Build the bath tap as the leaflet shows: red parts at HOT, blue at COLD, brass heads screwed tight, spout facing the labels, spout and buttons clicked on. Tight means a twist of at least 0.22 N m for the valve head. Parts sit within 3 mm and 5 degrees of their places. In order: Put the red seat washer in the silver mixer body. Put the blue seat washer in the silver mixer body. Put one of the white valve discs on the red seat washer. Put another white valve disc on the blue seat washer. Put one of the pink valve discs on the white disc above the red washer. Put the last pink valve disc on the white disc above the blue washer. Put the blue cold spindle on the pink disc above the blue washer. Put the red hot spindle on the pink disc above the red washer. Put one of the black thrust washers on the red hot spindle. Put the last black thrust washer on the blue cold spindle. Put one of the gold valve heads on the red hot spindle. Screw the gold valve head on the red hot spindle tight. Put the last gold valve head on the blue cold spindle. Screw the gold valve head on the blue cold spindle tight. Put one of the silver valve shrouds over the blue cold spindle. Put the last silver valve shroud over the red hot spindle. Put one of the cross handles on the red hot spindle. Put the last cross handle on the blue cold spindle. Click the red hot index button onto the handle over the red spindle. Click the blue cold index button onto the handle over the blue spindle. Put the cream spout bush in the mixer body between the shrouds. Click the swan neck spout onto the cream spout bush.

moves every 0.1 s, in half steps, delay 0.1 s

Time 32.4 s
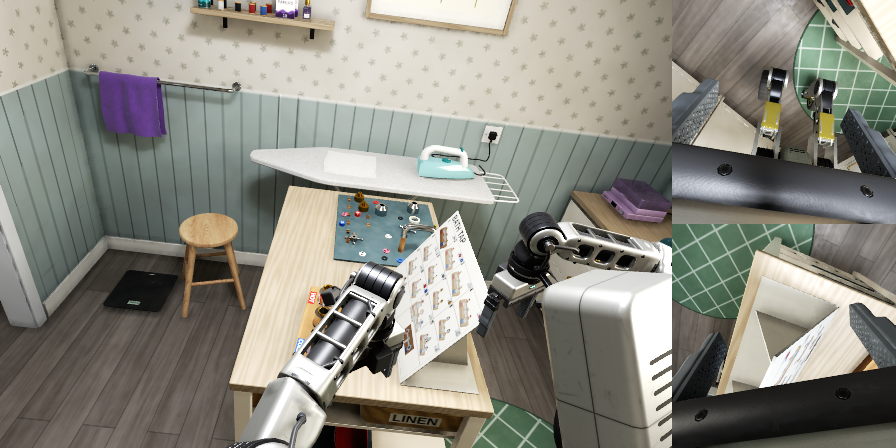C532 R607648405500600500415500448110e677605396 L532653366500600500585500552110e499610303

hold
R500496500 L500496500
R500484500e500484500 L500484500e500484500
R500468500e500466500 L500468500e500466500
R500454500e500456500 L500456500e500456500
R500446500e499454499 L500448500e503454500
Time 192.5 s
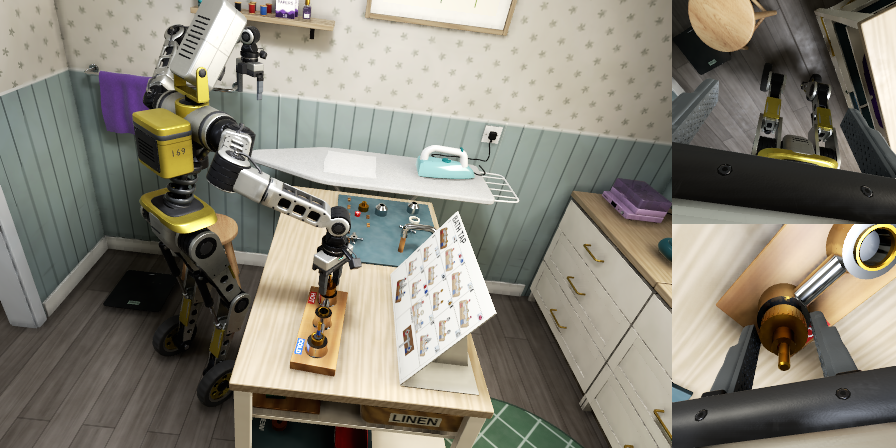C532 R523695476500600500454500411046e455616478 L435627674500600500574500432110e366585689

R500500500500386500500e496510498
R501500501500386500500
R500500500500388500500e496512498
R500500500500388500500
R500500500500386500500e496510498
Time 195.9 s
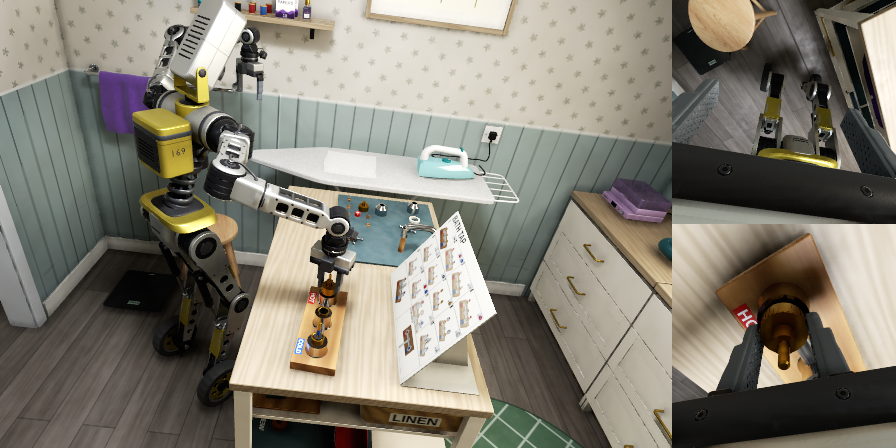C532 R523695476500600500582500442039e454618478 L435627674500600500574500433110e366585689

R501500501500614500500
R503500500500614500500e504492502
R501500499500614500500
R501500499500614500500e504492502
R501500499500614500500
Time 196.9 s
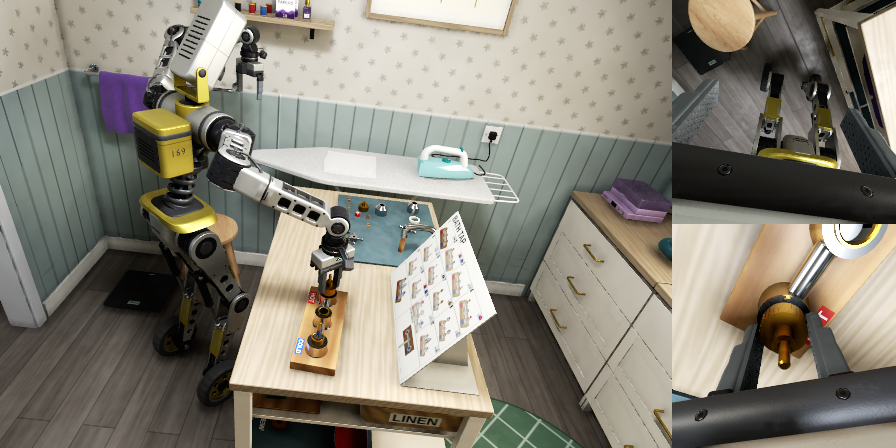C532 R523695476500600500410500457039e456613479 L435627674500600500574500432110e366585689

R501500499500614500500
R501500499500614500500e506488503
R501500499499614501500
R500500497499612501500e507486504
R500500497500612500500
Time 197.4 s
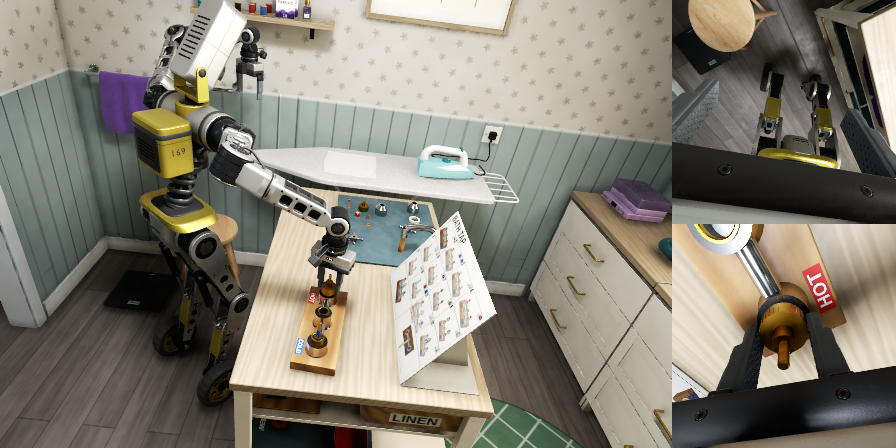C532 R523695476500600500412500548039e458610480 L435627674500600500574500432110e366585689

R500500497500606500510
R499500499500568500507e506490503
R500500500500526500500
hold
R500500500500492500500
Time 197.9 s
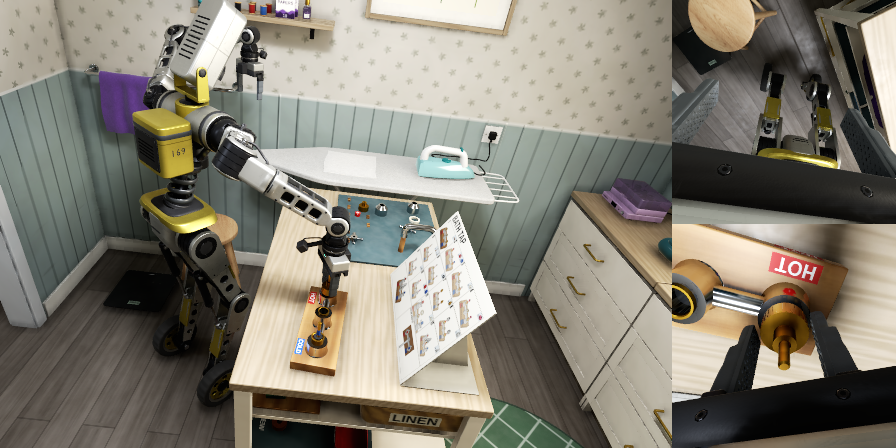C532 R523695476500600500465500594046e459607481 L435627674500600500574500432110e366585689

R500500500500452500500
R499500499500412500500e493514496
R499500499500392500500
R500500500500388500500e492520494
R501500501500386500500
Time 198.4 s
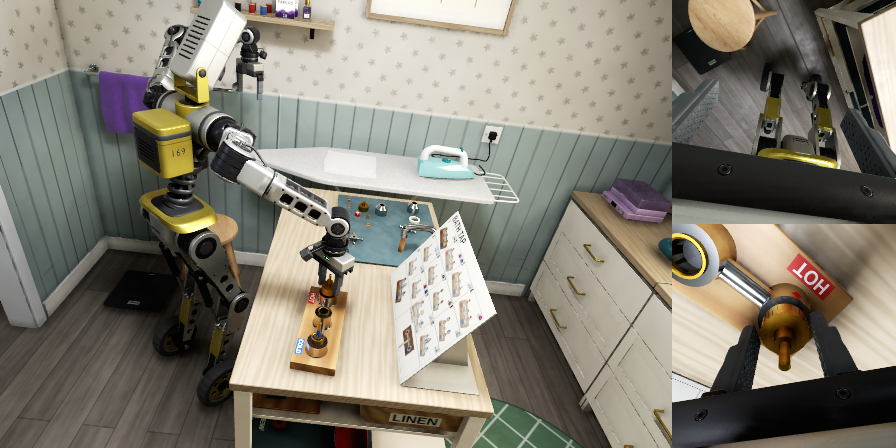C532 R523695476500600500422500563046e458609480 L435627674500600500574500433110e366585689

R500500500500386500500e493518496
R500500500500386500500
R500500500500388500500e493518496
R500500500500388500500
R500500500500388500500
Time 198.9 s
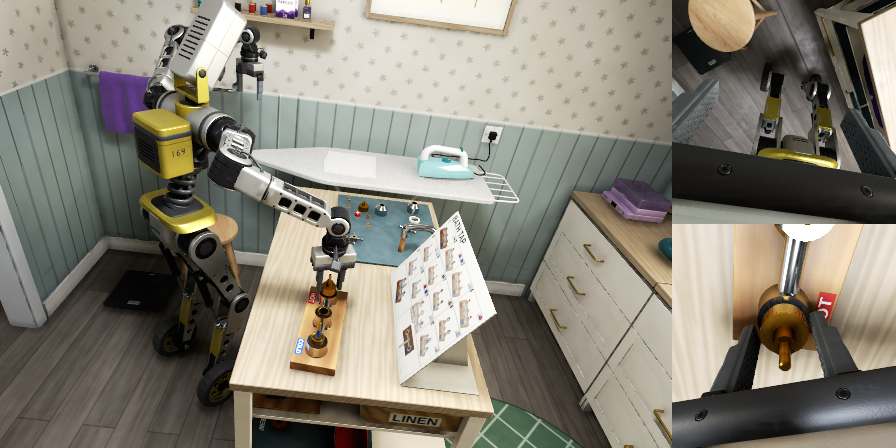C532 R523695476500600500411500455046e456614478 L435627674500600500574500432110e366585689

R500500500500386500500e494514497
R500500500500386500500
R500502500500388500500
R500502500500388500500e496510498
R500500500500386500500
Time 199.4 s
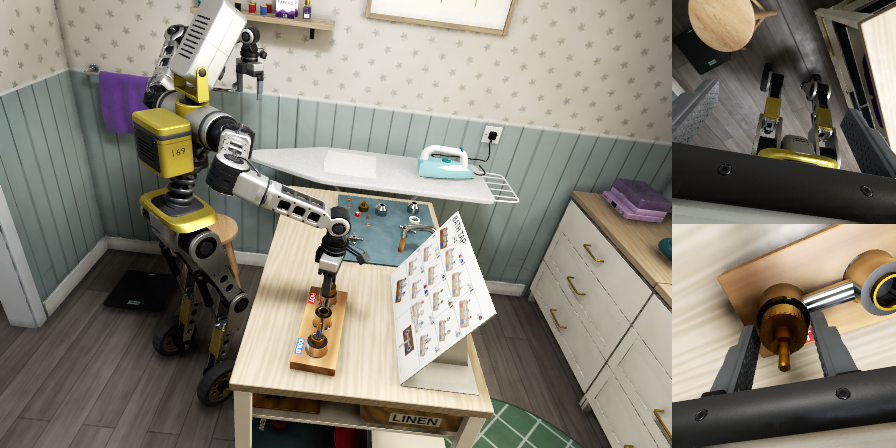C532 R523695476500600500483500401046e455616478 L435627674500600500574500432110e366585689

R499498499500386500500e496510498
R500500500500388500500
R500500500500388500500e496510498
R500500500500386500500
R500500500501386501500e499512499
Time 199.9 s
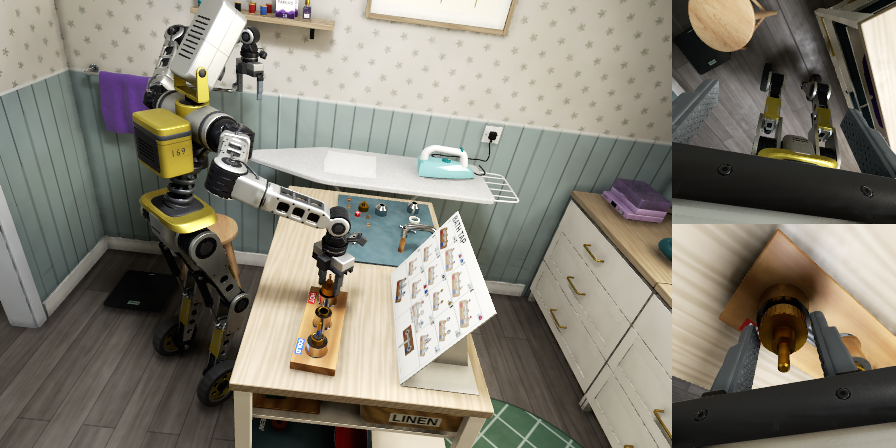C532 R523695476500600499577500436046e454619478 L435627674500600500574500433110e366585689

R500500500501388501500
R500500500500388500500
R500500500500386500500e497504500
R500500500500386500500
R500500500500388500500e499512499
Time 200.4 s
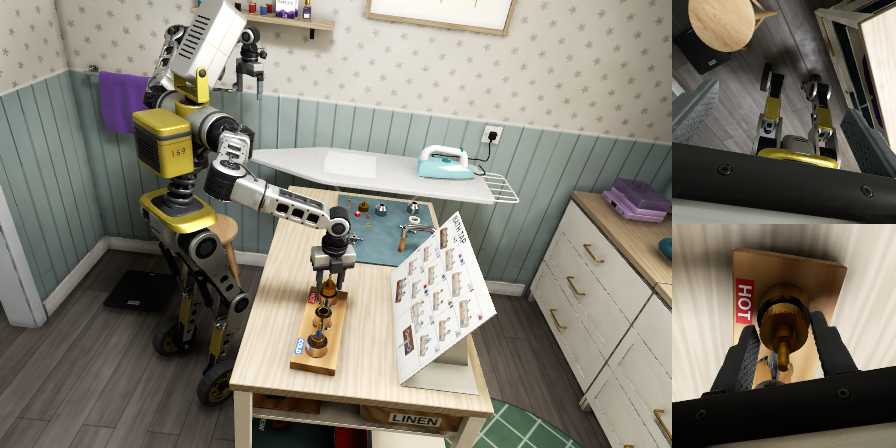C532 R523695476500600500594500534046e454620478 L435627674500600500574500433110e366585689

R500500500500396500500
R500500500500434500500
R500500500500474500500
hold
R500500500500500500478
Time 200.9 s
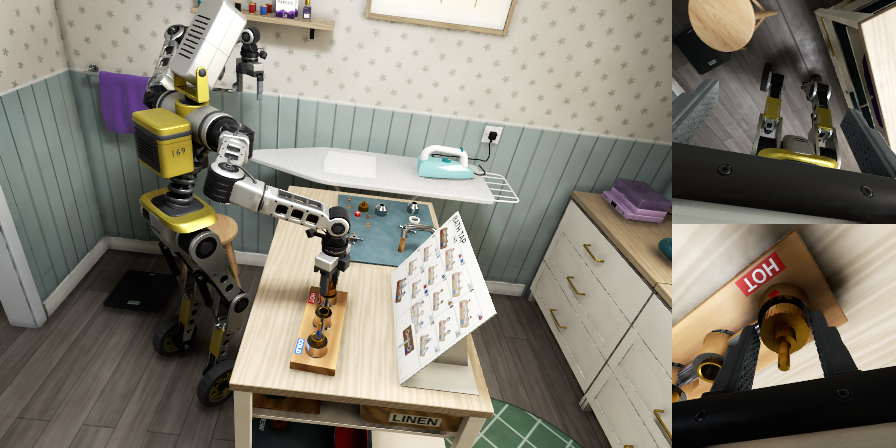C532 R523695476500600500548500588046e453622477 L435627674500600500574500432110e366585689

hold
hold
hold
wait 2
R500500500500544500500
R500500500500588500500e503500500
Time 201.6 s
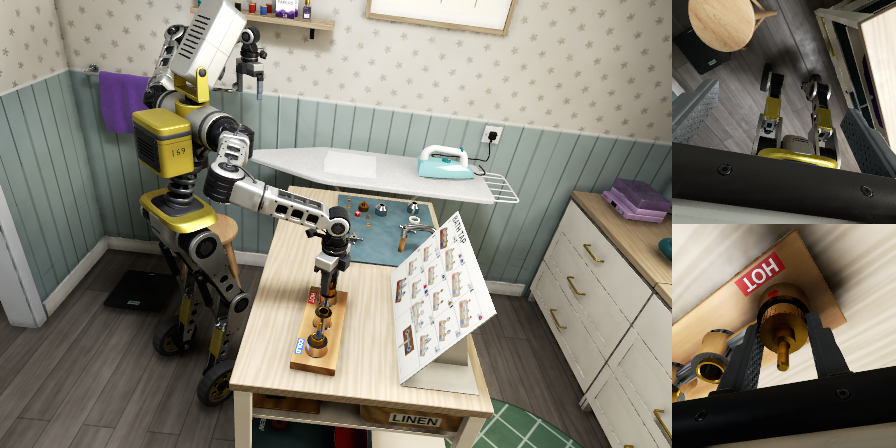C532 R523695476500600500551500586039e453621477 L435627674500600500574500433110e366585689

R500500500500606500500
R500500500500608500500
R500500500500608500500e503498500
R500500500500606500500
R500500500500606500500
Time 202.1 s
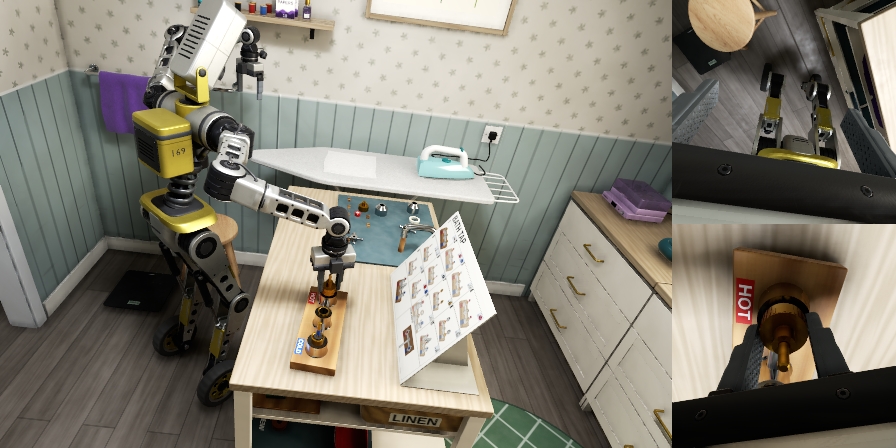C532 R523695476500600500599500516039e454620477 L435627674500600500574500432110e366585689

R500500500500608500500e501492501
R500500500500608500500
R500500500500606500500e503498500
R500500500500606500500
R501500499500608500500
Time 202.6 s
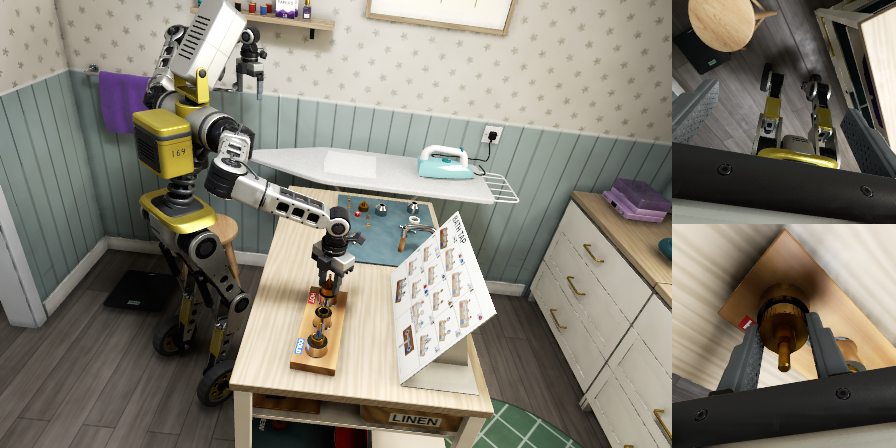C532 R523695476500600500568500427039e454619478 L435627674500600500574500432110e366585689

R501500499500608500500e504492502
R501500499500608500500
R501500499500608500500e501494501
R501500499500606500500
R501500499500606500500e501492501
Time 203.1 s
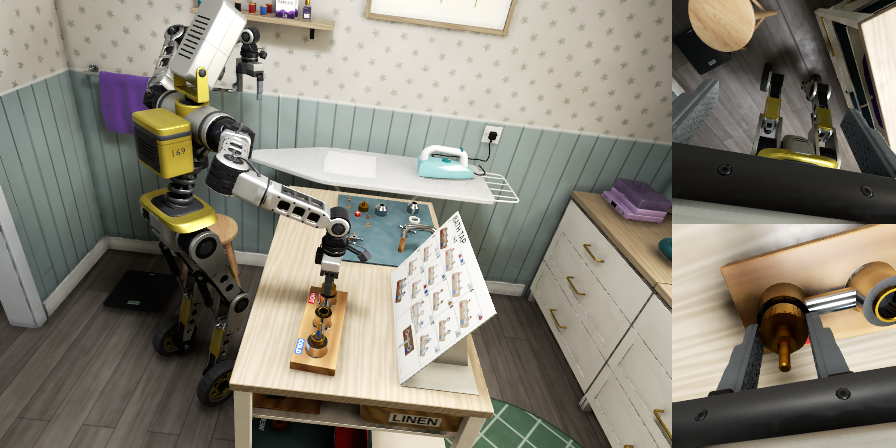C532 R523695476500600500466500406039e456616478 L435627674500600500574500433110e366585689

R501500499499608499500
R501500499499608499500e504492502
R501500499500608500500
R501500499500608500500
R501500499500606500500e506486503
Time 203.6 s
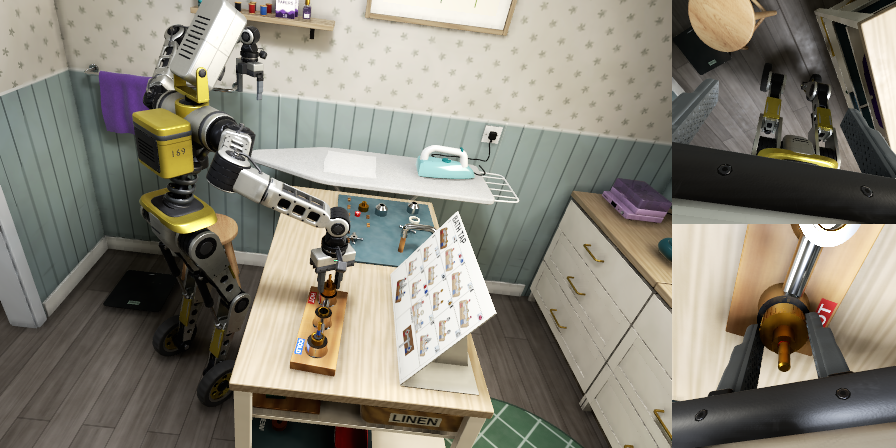C532 R523695476500600500403500476039e457613479 L435627674500600500574500432110e366585689

R501500499499606501500
R501500499499606501500e506490503
R501500499500598500500
R501500499500588500500
R501500499500574500500
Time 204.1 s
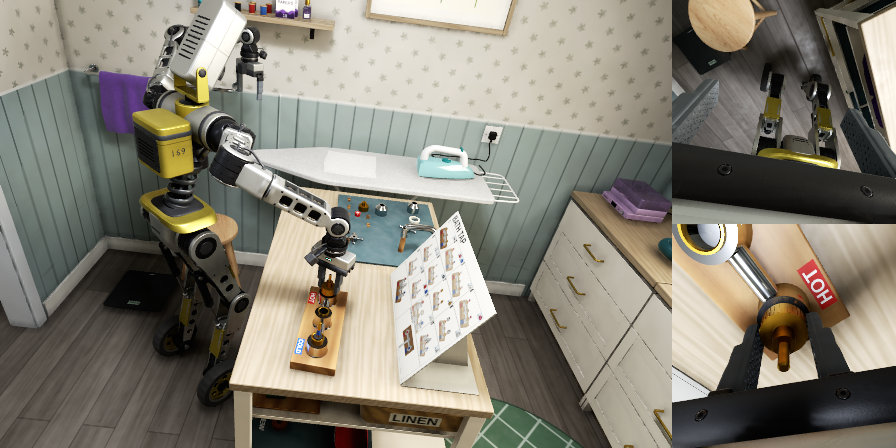C532 R523695476500600500418500557039e458611479 L435627674500600500574500433110e366585689

R500500500500560500500e503490503
R501500499500536500500
hold
hold
hold
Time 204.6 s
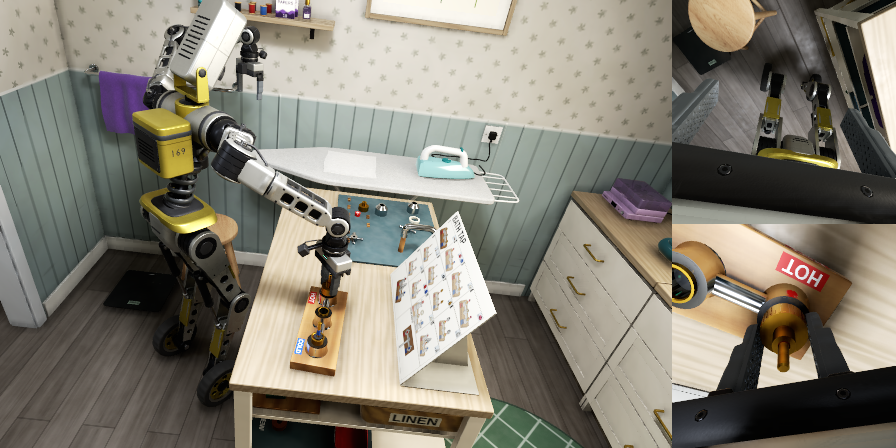C532 R523695476500600500449500586039e459608480 L435627674500600500574500433110e366585689

R501500499500512500500
R501500499500520500500
R500500500500516500500
hold
hold
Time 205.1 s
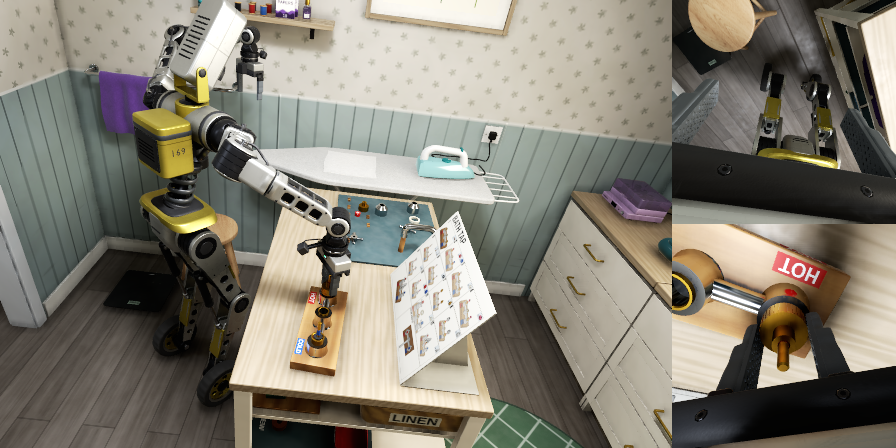C532 R523695476500600500456500590039e459608480 L435627674500600500574500432110e366585689

R499500499500504500510
R499500499500504500507
hold
hold
hold
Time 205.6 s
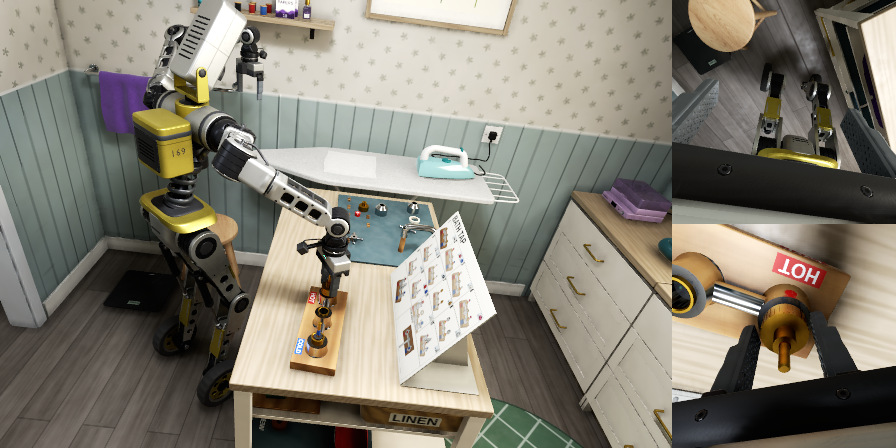C532 R523695476500600500457500590046e459608480 L435627674500600500574500432110e366585689

hold
R501478501
R501456501e484488501
R500444500e482488501
R500446503500498500500
R505448517500492500500
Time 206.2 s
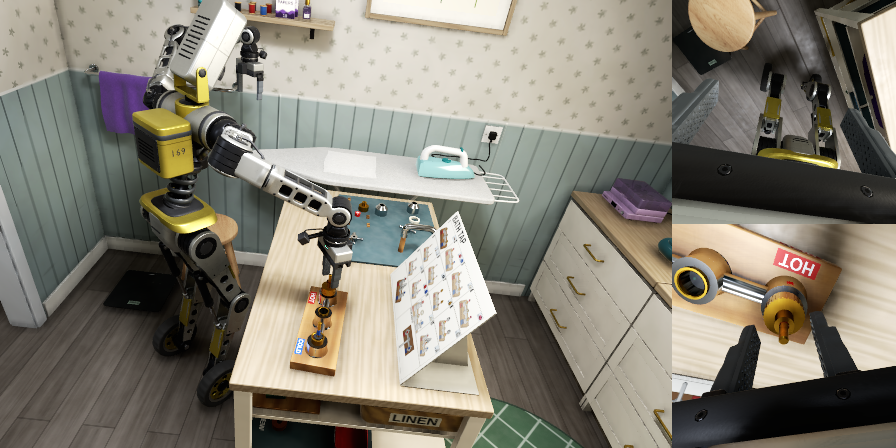C532 R523685476500600500457500590046e456605481 L435627674500600500574500433110e366585689

R509454538500486500500
R516472567500476500500
R522490591500468500500
R526502604500464500500e538504506
R526508604500462500504e545512504
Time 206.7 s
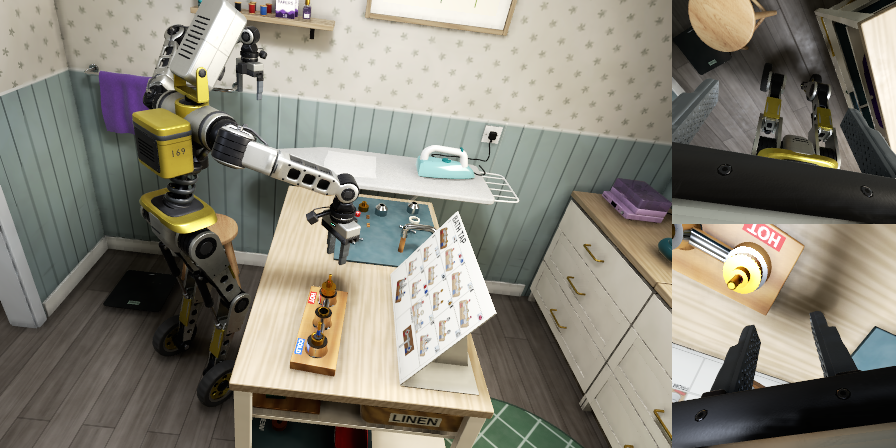C532 R528679495500600499437500578046e460601483 L435627674500600500574500433110e366585689

R526510604501462501500e549514506
R526512604501464501500e559516510
R525512606500464500500e563520515
R525512606501462499500e567526519
R526512604501462499500
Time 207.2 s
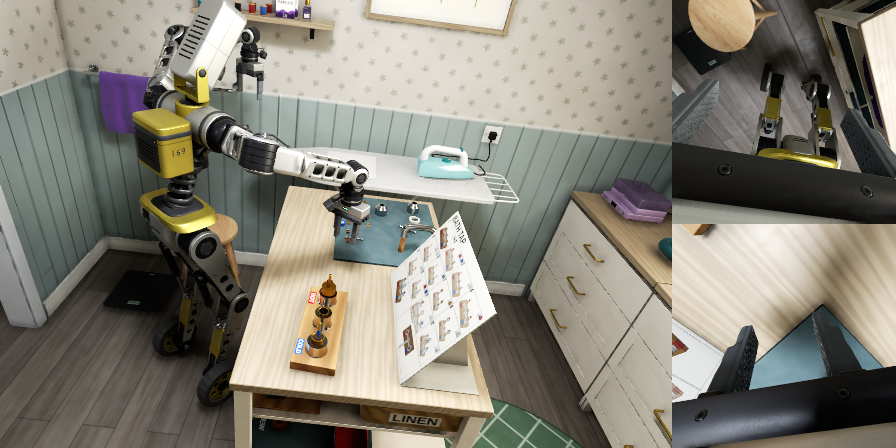C532 R535682523500600500414500552050e476606486 L435627674500600500574500433110e366585689

R526512604500464500500
R525514603500464500500
R525514603500464500500
R526512604501464499500
R526512604500462500500
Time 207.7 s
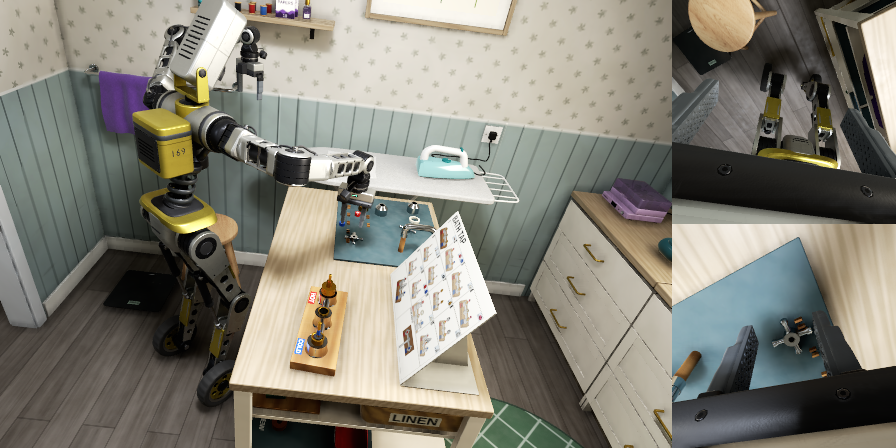C532 R542685551500600500402500520050e496618496 L435627674500600500574500432110e366585689

R526512604500462500500
R526512604500464500500
R526512604501464499500
R523512604501462499500
R525512603500462500500e544544593
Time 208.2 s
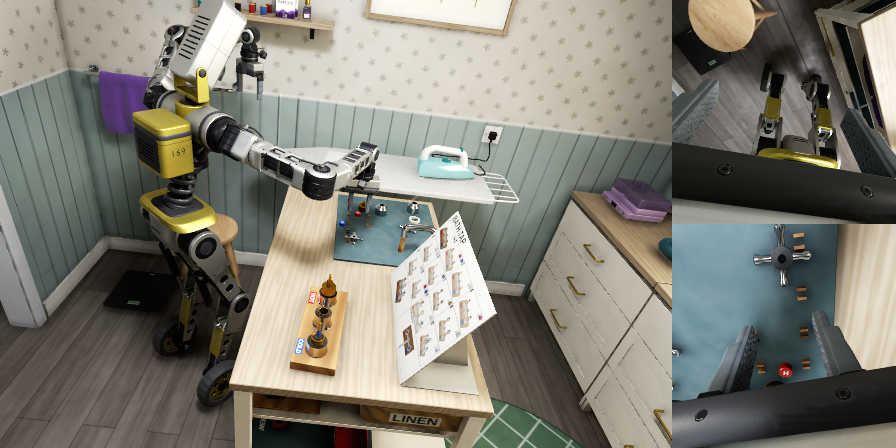C532 R548688578500600500401500485050e512635516 L435627674500600500574500432110e366585689

R526512604500464500500e538534599
R526514604501464499500
R525518603501464499500
R522522597501466499500
R521524587501468499500
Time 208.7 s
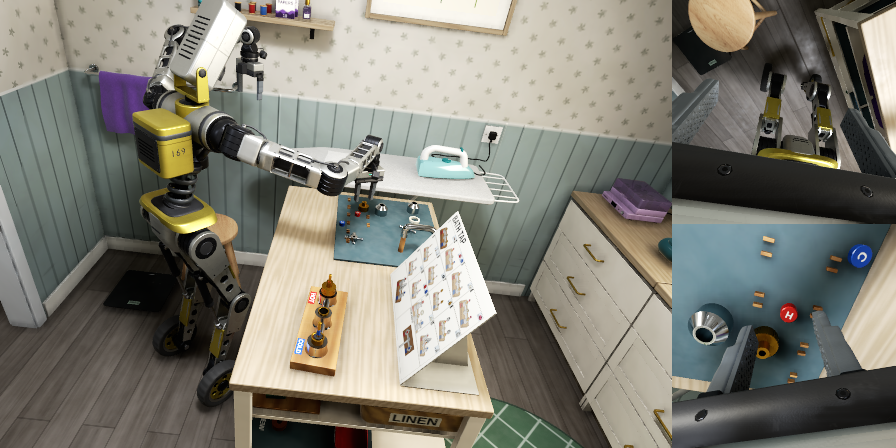C532 R555692606499600500411499454050e520643543 L435627674500600500574500432110e366585688

R516524564501476499500
R511522541499486499500
R508518520500494497500
R504514510501496499500
R500510503
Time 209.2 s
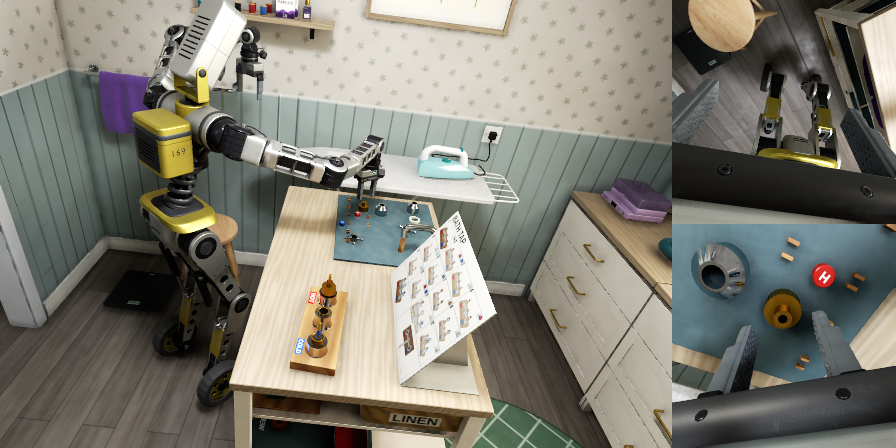C532 R558697616500600500418500442050e520645555 L435627674500600500574500432110e366585689

R499506501
hold
R501502499
hold
hold
R500518500
